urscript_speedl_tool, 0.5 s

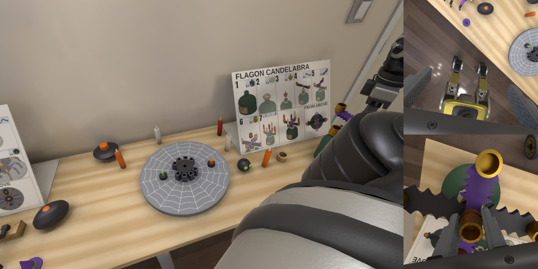R 485 344 459, 0 100 0, -66 0 -75, 30. L -310 18 109, 0 100 0, 67 0 74, 110. Base. Head -48 41. Camera 1316, 0 66 75, 100 0 0

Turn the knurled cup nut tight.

speedl(in_tool([-0.001, 0.000, -0.001, 0.00, -0.01, 2.07]), a=5) # right
rq_move(208) # right
speedl(in_tool([0.000, 0.000, 0.000, 0.00, 0.00, 0.00]), a=5) # left
rq_move(0) # left
set_base([0.000, 0.000, 0.000])
set_head([0.00, 0.00])
